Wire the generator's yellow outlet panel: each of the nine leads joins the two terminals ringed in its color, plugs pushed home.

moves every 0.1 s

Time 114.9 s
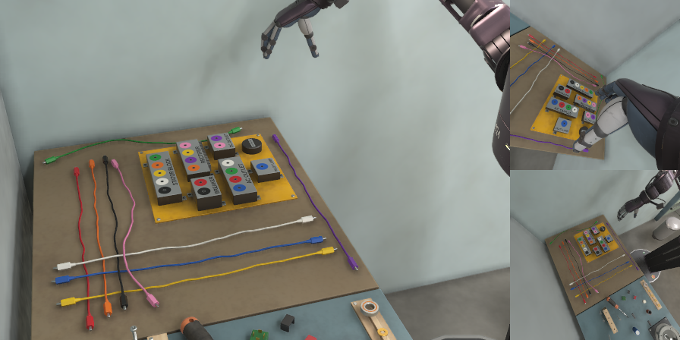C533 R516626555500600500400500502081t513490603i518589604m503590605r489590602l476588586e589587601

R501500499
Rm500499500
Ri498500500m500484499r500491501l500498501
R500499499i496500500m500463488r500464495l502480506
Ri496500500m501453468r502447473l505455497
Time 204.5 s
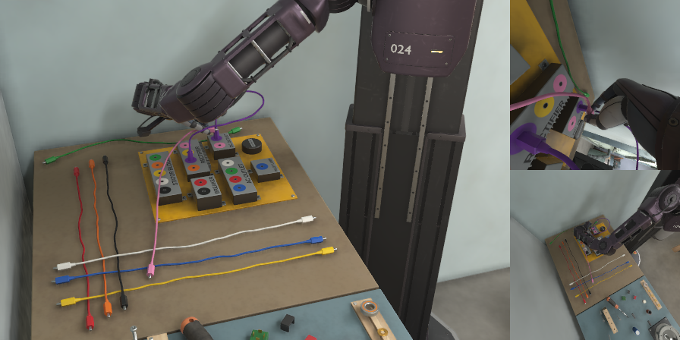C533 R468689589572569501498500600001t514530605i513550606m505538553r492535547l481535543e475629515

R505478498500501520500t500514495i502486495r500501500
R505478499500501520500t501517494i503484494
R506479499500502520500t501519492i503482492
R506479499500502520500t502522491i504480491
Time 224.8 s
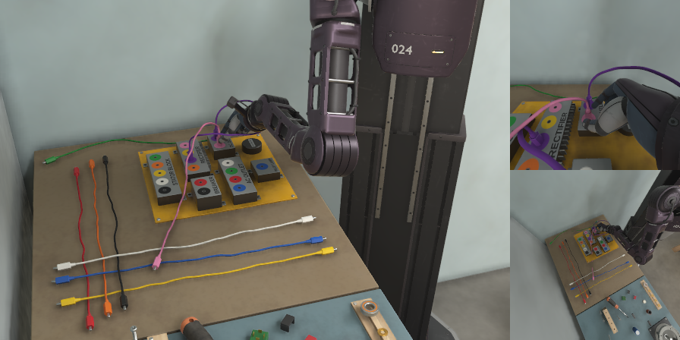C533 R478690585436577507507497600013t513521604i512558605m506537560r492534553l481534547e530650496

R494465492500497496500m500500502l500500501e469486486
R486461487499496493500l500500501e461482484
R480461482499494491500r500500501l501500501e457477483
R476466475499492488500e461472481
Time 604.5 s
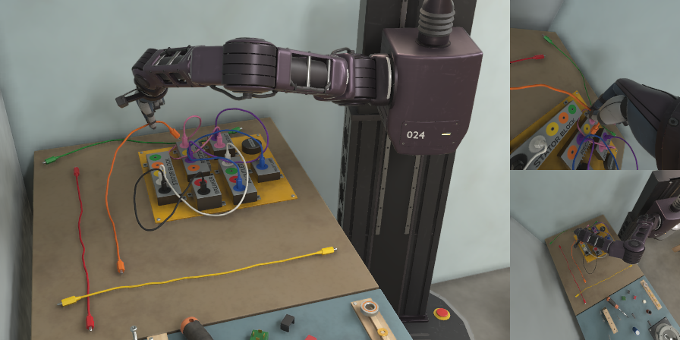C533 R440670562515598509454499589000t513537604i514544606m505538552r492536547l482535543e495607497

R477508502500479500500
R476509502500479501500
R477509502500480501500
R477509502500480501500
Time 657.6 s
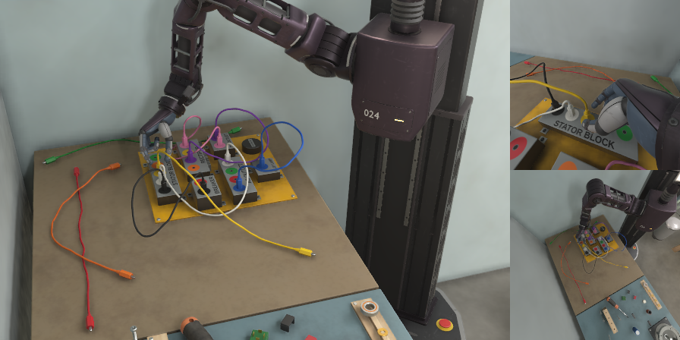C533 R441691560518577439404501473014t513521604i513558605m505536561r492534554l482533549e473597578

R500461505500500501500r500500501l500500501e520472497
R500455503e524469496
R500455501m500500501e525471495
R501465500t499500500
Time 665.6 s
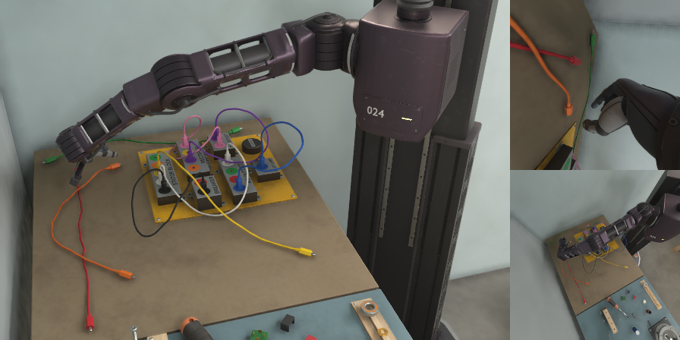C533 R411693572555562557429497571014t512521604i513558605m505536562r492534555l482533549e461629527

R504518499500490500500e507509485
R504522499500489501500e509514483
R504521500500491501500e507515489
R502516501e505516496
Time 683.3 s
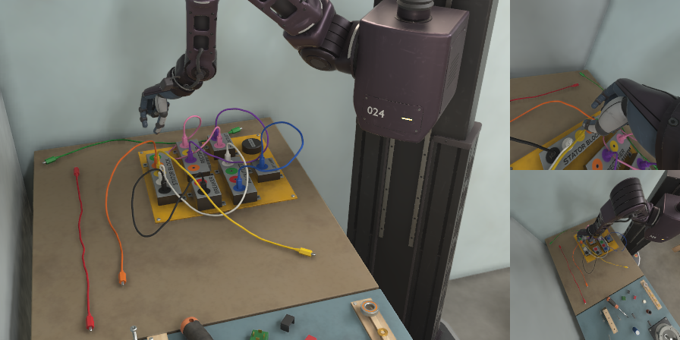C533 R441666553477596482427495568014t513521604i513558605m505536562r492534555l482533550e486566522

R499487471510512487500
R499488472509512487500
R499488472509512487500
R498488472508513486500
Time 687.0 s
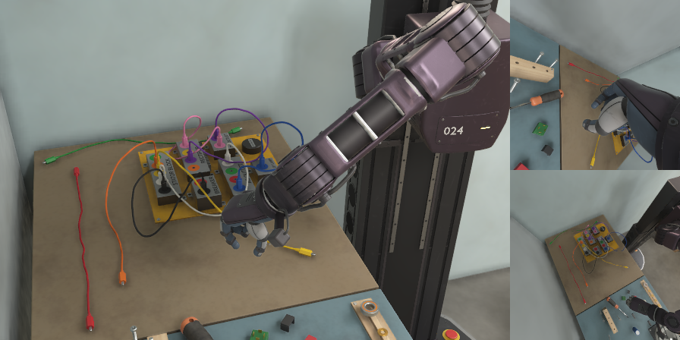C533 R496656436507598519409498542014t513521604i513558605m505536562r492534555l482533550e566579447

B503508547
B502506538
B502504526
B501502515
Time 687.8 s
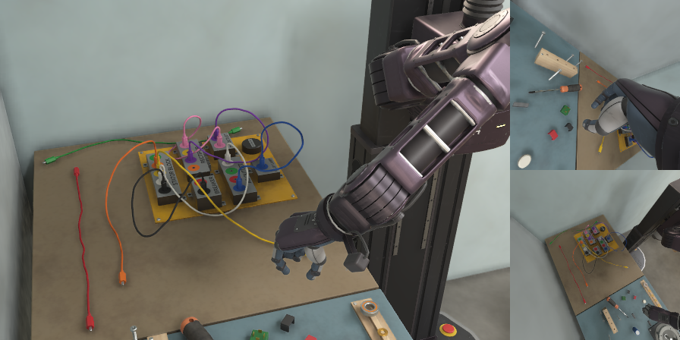C533 R512656424505598519405499530014t513521604i513558605m505536562r492534555l482533550e581579444

hold
R501500503501502500500
R501501506501504500500e496498500
R501503512503508499500e490497499
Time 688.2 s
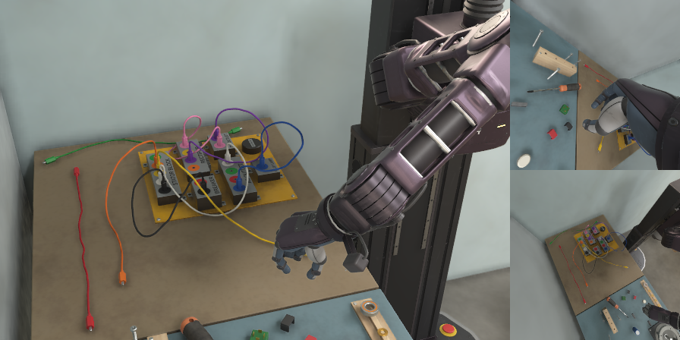C533 R512656425505598520405498532014t513521604i513558605m505536562r492534555l482533550e580579444

R502504518505512498500
R502506523506517497500
R503507526507519497500
R503508527507520496500
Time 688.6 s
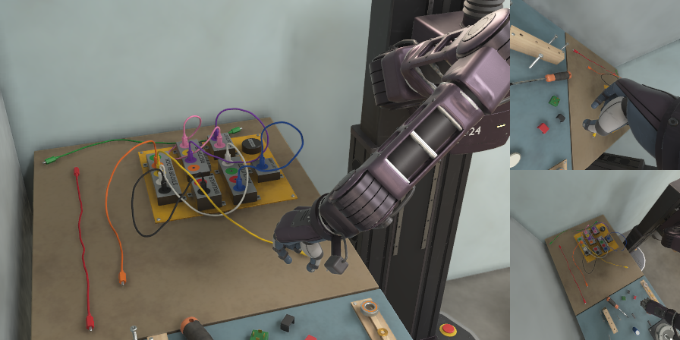C533 R513658433513596525413498550014t513521604i513558605m505536562r492534555l482533550e576580443

R503508528507520495500
R502507528506520495500
R502507528506520495500
R502507528506519494500
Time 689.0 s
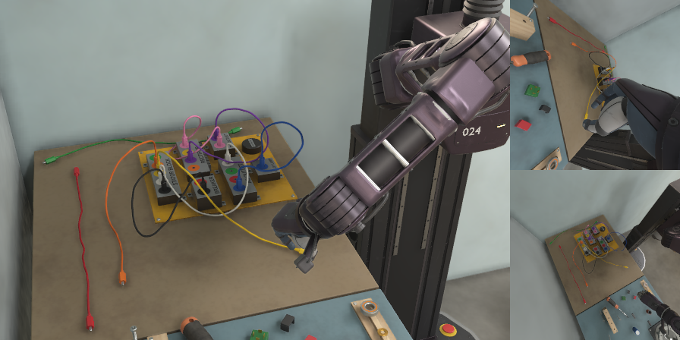C533 R514661443526592528430498571014t513521604i513558605m505536562r492534555l482533550e570582440

R502508528506519494500
R502508528505520493500
R502508528504520493500
R503507528504520493500
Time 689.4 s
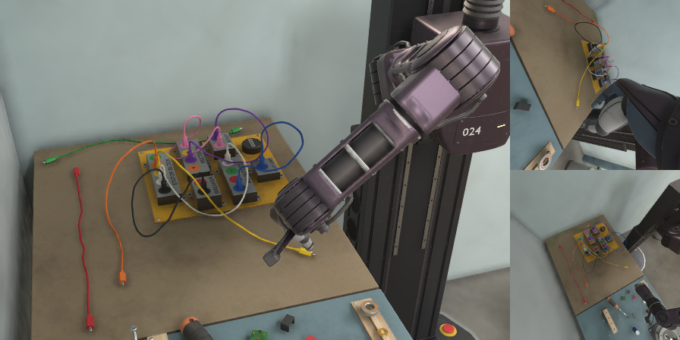C533 R515665454542587525451498587014t513521604i513558605m505536562r492534555l482533550e560583439

R503507528504519493500
R503508529503520493500
R502508529503520492500
R502508529502520492500
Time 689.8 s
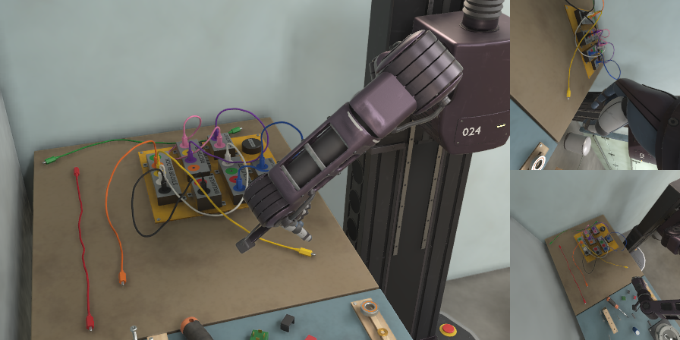C533 R517668464555582516475498597014t513521604i513558605m505536562r492534555l482533550e549585439

R502508529502519492500
R503508529501519492500
R503509530500520492500
R504513530500520492500
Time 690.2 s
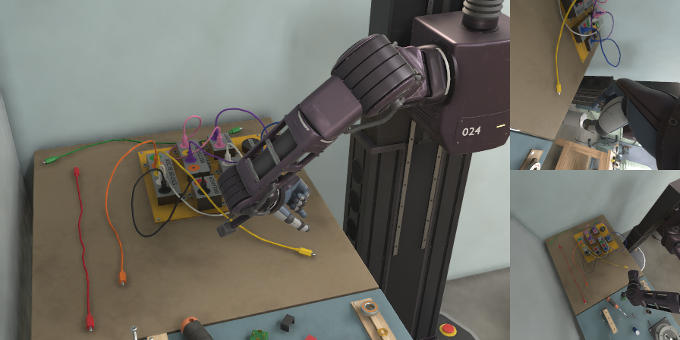C533 R518671475567575501501497600014t513521604i513558605m505536562r492534555l482533550e534587443

R503519530499520492500
R504529531499520492500
R503537531498519493500
R503540528498517494500
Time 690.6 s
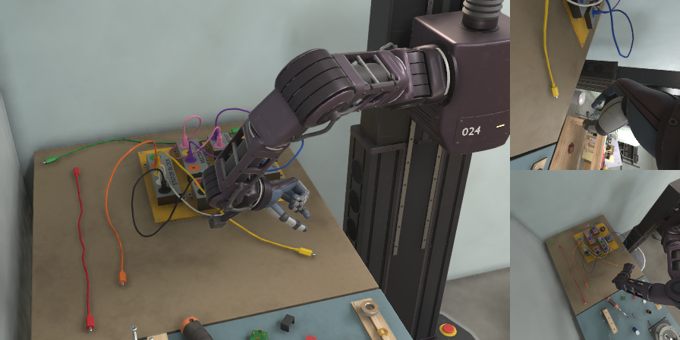C533 R519681486572567481527497596014t513521604i513558605m505536562r492534555l482533550e516596450

R503538525498516494500
R503528518498511496500
R503517512499507498500
R502507505
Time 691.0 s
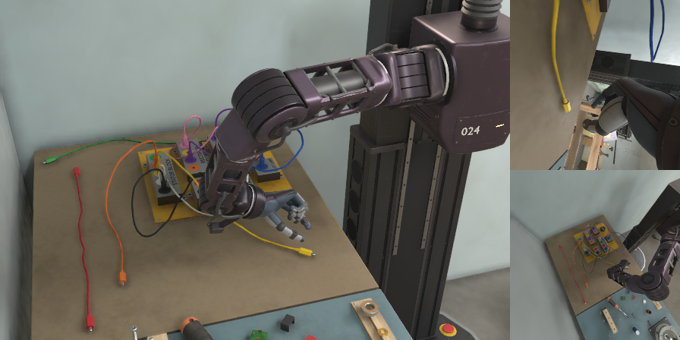C533 R520692493572562468542497590014t513521604i513558605m505536562r492534555l482533550e502606459

hold
R501500500500500500500
hold
hold
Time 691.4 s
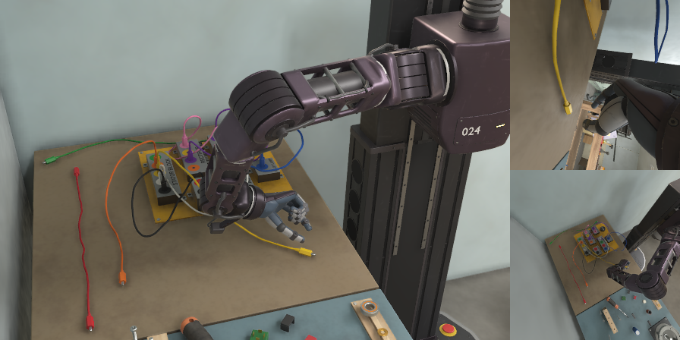C533 R520693493572561467543497590014t513521604i513558605m505536562r492534555l482533550e502607460

R501504499
R500510499
R500519499
R500524499
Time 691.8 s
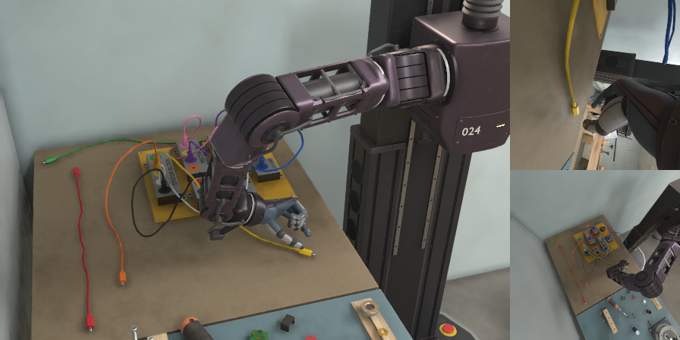C533 R520698493572561467543497590014t513521604i513558605m505536562r492534555l482533550e500609462

R500523500
R500517500e490511513
R501510500e492504512
R501506499e494503509
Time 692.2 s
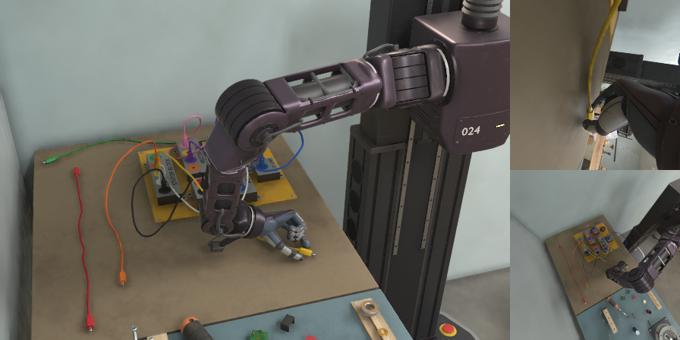C533 R520704493572561467543497590014t513521604i513558605m505536562r492534555l482533550e496614467

Re497500505
R501501500
hold
Rt502500500i500499500
hold
Rt502504500i500495500
hold
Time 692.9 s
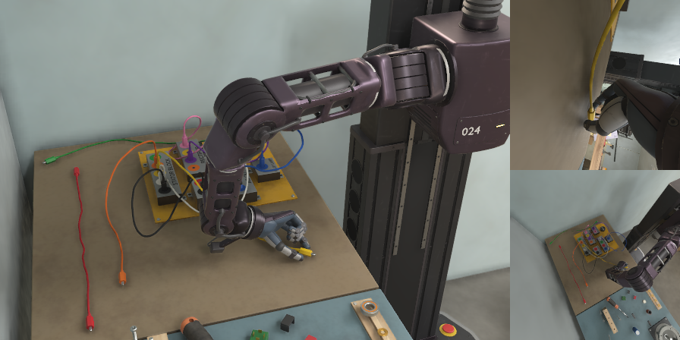C533 R519705493572561467543497590012t511522604i512556606m505536562r492534555l482533550e495614468

R502501500i501494500
Rt502505500i501493500
Ri501493499
Rt501504500i501492499
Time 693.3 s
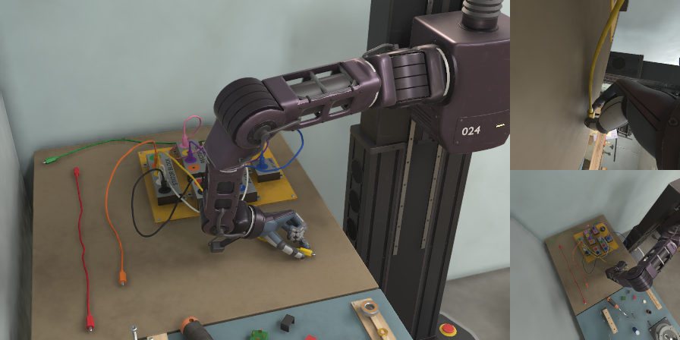C533 R520704493572561468543497590007t511526604i513554606m505537562r492534555l482533550e495614468

Rt501505500i501491499
hold
Rt501505500i501490499
Rt502506499i502489497
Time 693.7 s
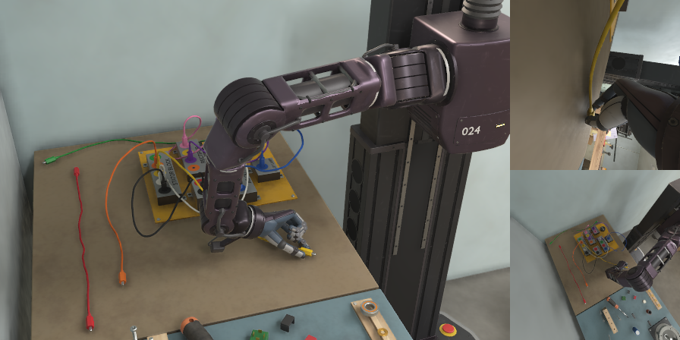C533 R520704493572561468543497590003t511528605i513551607m505537562r492534555l482533550e495614468

Rt503516494i504478491m500500498r500500498l501500498
Rt504526488i506469484m500500497
Rt505528486i507467482r500500497
R500502498t504528486i507467482m500500497l500500498
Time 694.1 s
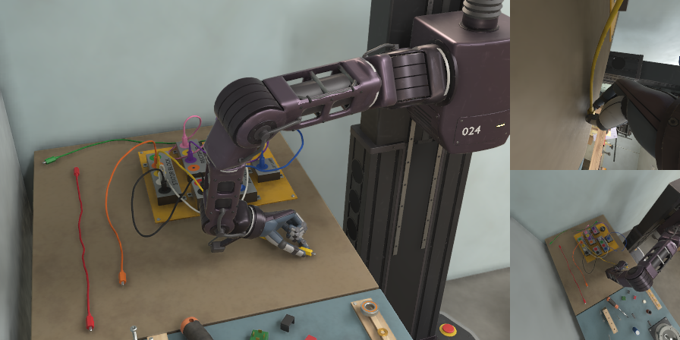C533 R520704493572561468543497590000t512531604i513550606m505537560r492534553l483533548e495614468

Rr500500498
Rm500500497r500500498l500500498
Rr500500498l500500498
hold
Rt504526487m500500498r500500498l500501498
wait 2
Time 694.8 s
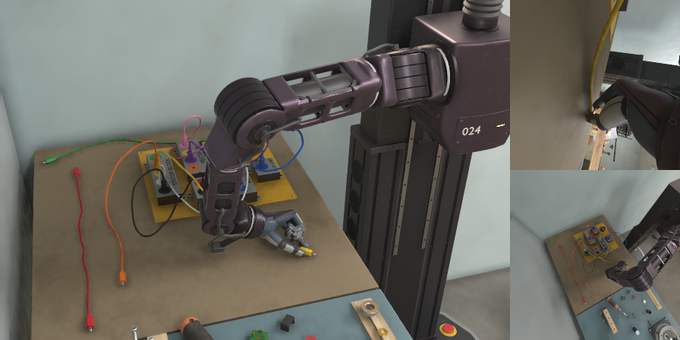C533 R520704493572561468543497590000t512531604i513550607m506537555r492534548l482534544e495614468

Rm500500498r499501499l500501499
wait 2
R500500498
R500497498t503525488i506468483m500501499r500501499
R501493498t503524488i506469484
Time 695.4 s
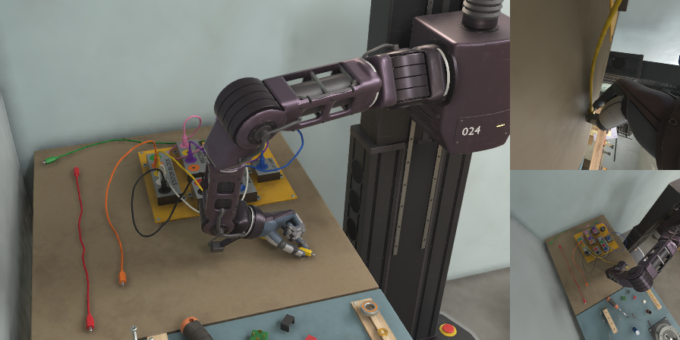C533 R520704493572561468543497590000t512531604i513549606m506537553r491534548l482535543e495614468

R501489500t502522490i505473487r500501499l500500499
R502490500t501514495i503481493r500501499
R501492500t501512496i502485494
hold
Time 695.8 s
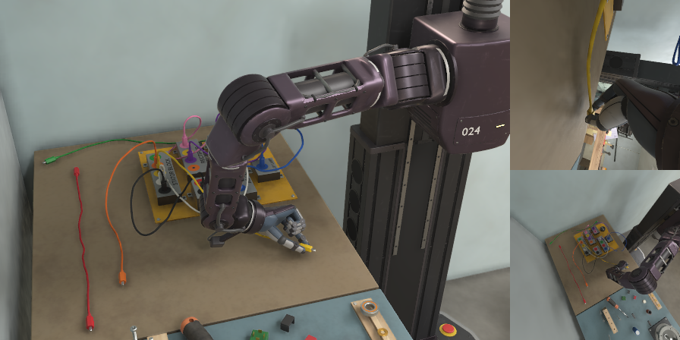C533 R520701493572562467543497590001t512529605i513549606m506538553r491536547l481535542e497611466

hold
Ri502486495
hold
hold
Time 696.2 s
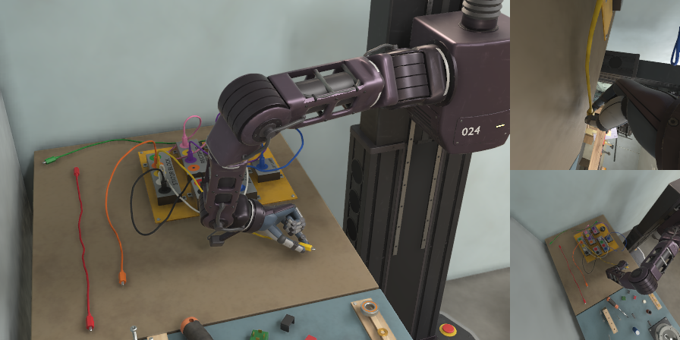C533 R520700493572561467543497590002t512529605i513548606m506538553r492536547l481535542e497611465

hold
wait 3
R500496500500499501500
R498491501501499502500
R492482504503498506500
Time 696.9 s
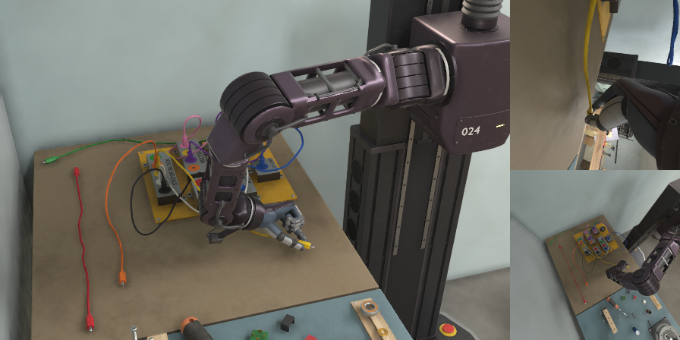C533 R519698493571563469542497590002t512529605i513548606m506538553r492536547l481535542e498610464

R487473507505497510500
R481465510506495514500
R477460512506494517500
R475458513507494518500t501516494i503483494
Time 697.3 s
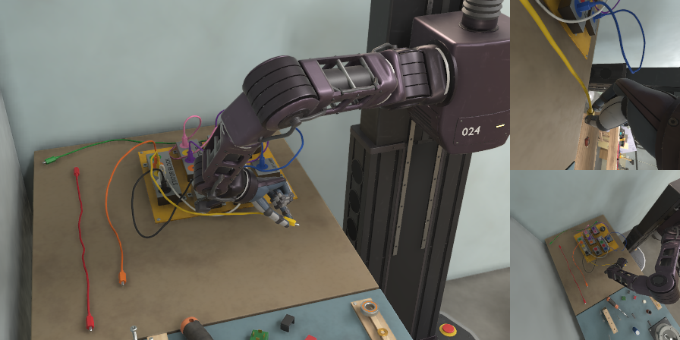C533 R510685497559578478537498593002t512529605i513548606m506538553r492536547l481535542e507600456

R474458514507494519500t502519493i504481492
R474459515507495519500t502521492i504478491
R472461517506496519500t503523490i505476489
R469464521506498519500t503526489i505475488
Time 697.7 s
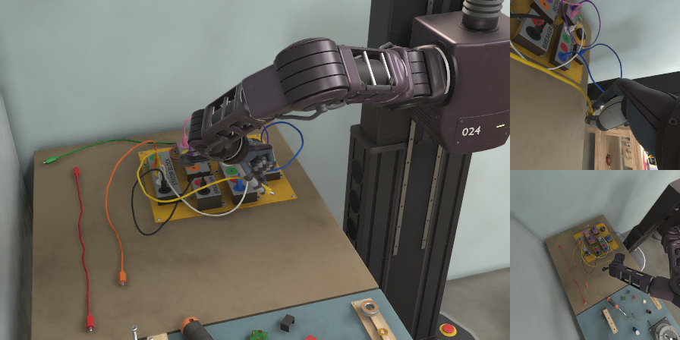C533 R499670504538592488532499595001t512529605i513548606m506538553r492536547l481535542e517590451

R465468524506500519500t503527488i505474487
R461471528507503519500
R459473530507505519500
R458474531507506519500
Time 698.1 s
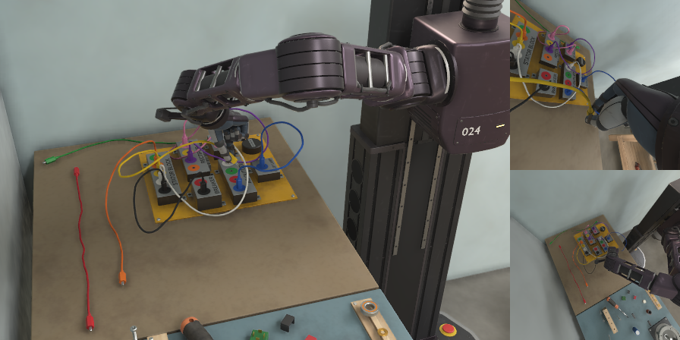C533 R482659515514599496537499593001t512529605i514548606m506538553r492536547l481535542e517589453

R458475531507506519500
R458475531508506519500
R459475530508506519500
R458475530509506519500
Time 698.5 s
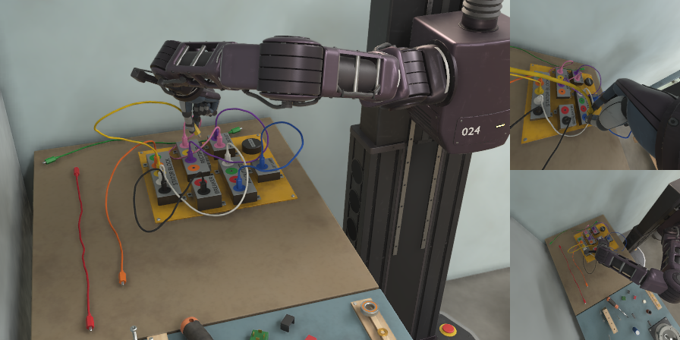C533 R465650527489599506544500590001t512529605i514548606m506538553r492536547l481535542e510591457

R458475530509506519500
R458475531509506518500
R458475530510505518500
R458476530510505517500
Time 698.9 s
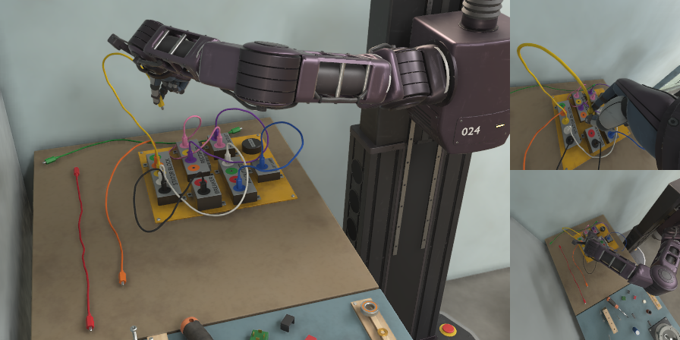C533 R450641538470594517550500586001t512529605i514548606m506538553r492536547l481535542e502596464

R457477531510503517500
R458481534509499515500e477523527
R457484537508495514500e477523532
R458488540506491512500
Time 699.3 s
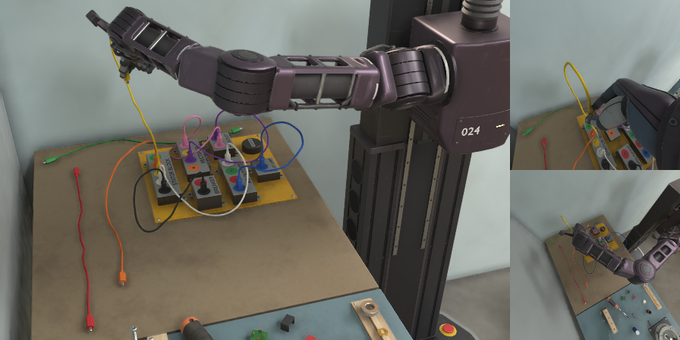C533 R432633551452583528551500586001t512529605i514548606m506538553r492536547l481535542e493604474

R458490542505488510500
R458491543505486510500
R456493541505484510500e480554567
R455494541504483510500e488544579
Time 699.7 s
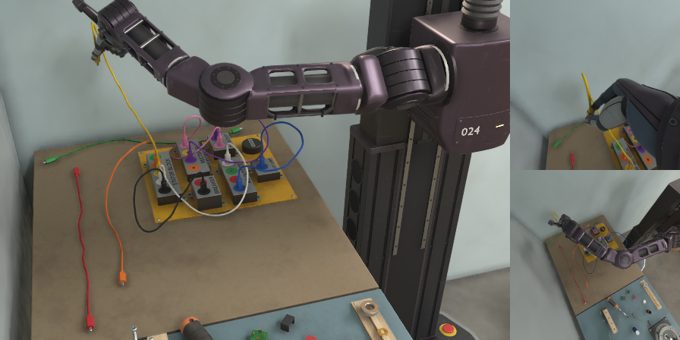C533 R412630569436573523533500594001t512529605i514548606m506538553r492536547l481535542e485619494

R459493543503484509500
R472495540501488508500
R488500531501493506500t505527487
R509510518500501502500
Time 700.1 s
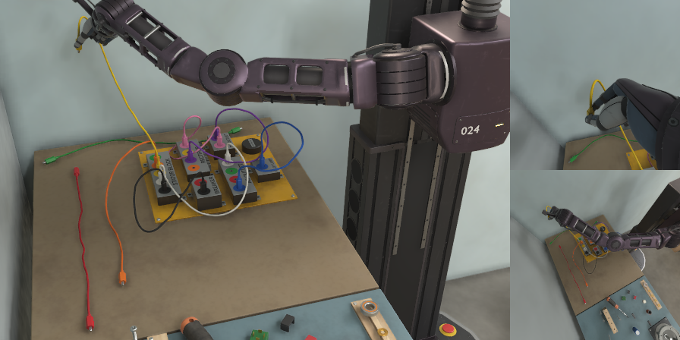C533 R402629582428568515521500598001t512530604i514548606m506538553r492536547l481535542e485623519

R528520507500507498500t504523490i504477489
R543527500498512495500t502515495i503484494
R551530498498515494500t502518493i503482493
R555531498497516493500t501521492i502479491
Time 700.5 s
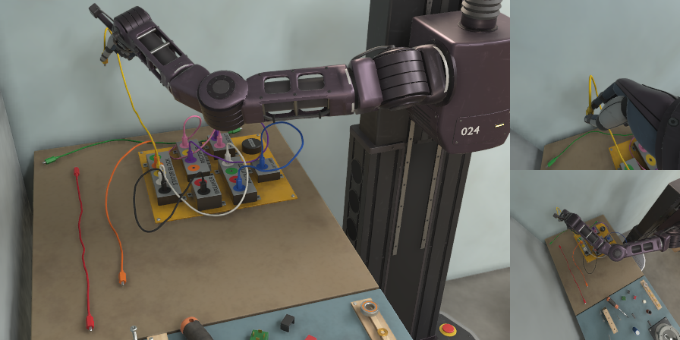C533 R415638584434571523533500594001t513529605i516548607m506538553r492536547l481535542e485628507

R556532498497517492500t502523490i501476489
R556532498496517492500t503525488i503474487
R555532497496517492500t504526487i504473486
R554532497496516493500t504526488
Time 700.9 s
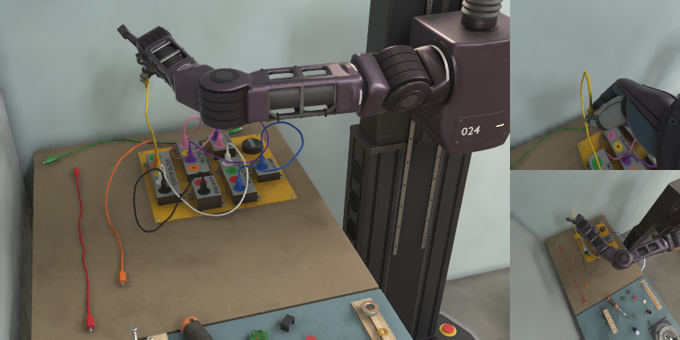C533 R436651584447578532552501585000t513530604i513548606m506538553r492536547l481535542e486620493

R551533496496515494500t504525488e502484488
R543536496497514496500
R533537495499513498500
R523541494502511500500
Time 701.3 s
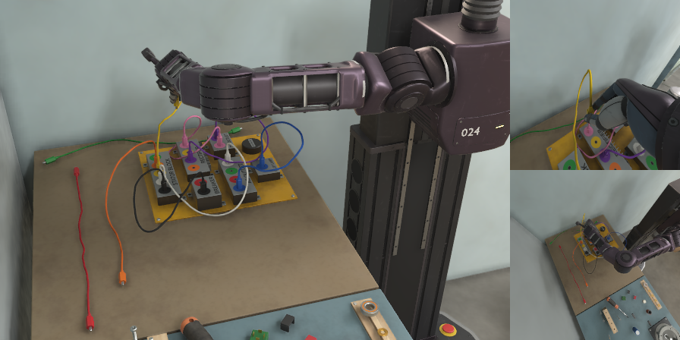C533 R454667582458582539569500573000t515530604i513548606m506538553r492536547l481535542e486615489

R515543492503509503500t500519493i504480492
R508541492504507504500t498512496i502487496
R506536493504506504500t498513495i502487495
R504526495503505503500
